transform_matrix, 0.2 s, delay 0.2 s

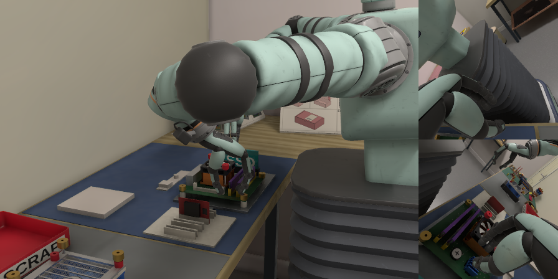R 355 -141 114, -2 3 -100, 10 99 2, 17, tips 12 25 105, 20 54 106, 6 54 106. L 274 218 132, -1 0 -100, 87 50 -1, 25, tips 12 -21 104, 20 -58 105, 6 -58 105. Base. Camera 82 979 449, 28 -92 -27, -96 -29 0
right matrix: -0.995 0.098 -0.024 0.355 0.098 0.995 0.026 -0.141 0.027 0.024 -0.999 0.114; gripper: 0.017; thumb: 0.012 0.025 0.105; index: 0.020 0.054 0.106; middle: 0.006 0.054 0.106
left matrix: -0.498 0.867 -0.010 0.274 0.867 0.498 -0.001 0.218 0.004 -0.010 -1.000 0.132; gripper: 0.025; thumb: 0.012 -0.021 0.104; index: 0.020 -0.058 0.105; middle: 0.006 -0.058 0.105
base: 0.000 0.000 0.000

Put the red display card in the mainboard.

right matrix: -0.995 0.098 -0.013 0.366 0.098 0.995 0.004 -0.034 0.014 0.003 -1.000 0.110; thumb: 0.012 0.024 0.105
left matrix: -0.498 0.867 -0.011 0.275 0.867 0.498 -0.003 0.219 0.003 -0.011 -1.000 0.132; index: 0.021 -0.058 0.105
